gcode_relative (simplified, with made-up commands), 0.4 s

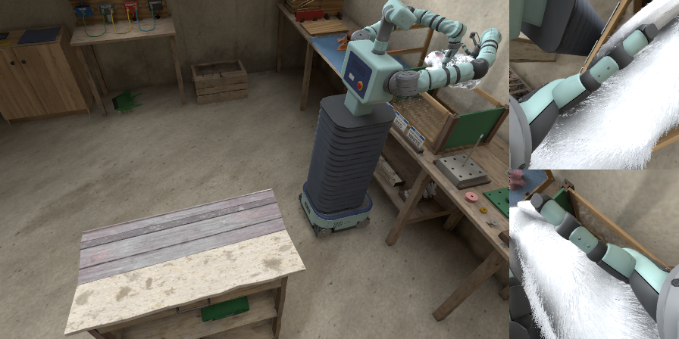R 512 -54 376, -67 24 -70, 74 11 -66, 81, tips 103 3 28, 18 106 96, 2 104 101. L 486 -50 375, 67 -25 -70, 74 11 66, 81, tips 103 -3 28, 20 -107 95, 5 -113 95. Base. Camera -1009 -1359 1241, 19 68 -71, 96 -27 0

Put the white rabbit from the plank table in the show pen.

T1 G91 G1 X15.6 Y-13.1 Z-70.5 A0.4 B0.1 C4.0 S73.6
T2 G91 G1 X16.7 Y-14.8 Z-69.7 A-0.1 B0.2 C3.9 S79.3
